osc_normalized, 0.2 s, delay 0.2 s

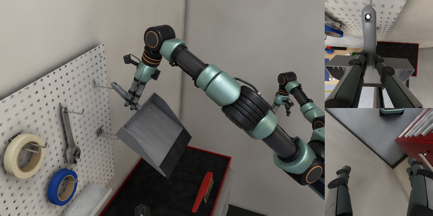R 657 -237 197, 0 0 -100, 0 100 0, 126, tips 0 -75 146, 12 74 147, -12 74 147. L 434 663 615, 28 24 -93, 71 -70 3, 15, tips 0 -4 151, 12 -35 158, -12 -36 158. Camera -437 937 1115, 79 -34 -51, -38 -92 1

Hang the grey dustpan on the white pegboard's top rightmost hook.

[0.000, 0.000, 0.000, 0.000, 0.000, 0.000, -1.00, 0.000, 0.000, 0.000, 0.000, 0.000, 0.000, 0.000, 0.000, 0.000, 0.010, 0.010, -0.020, 0.008, -0.006, 0.000, 0.99, 0.000, 0.000, 0.000, 0.000, 0.000, 0.000, 0.000, 0.000, 0.000]
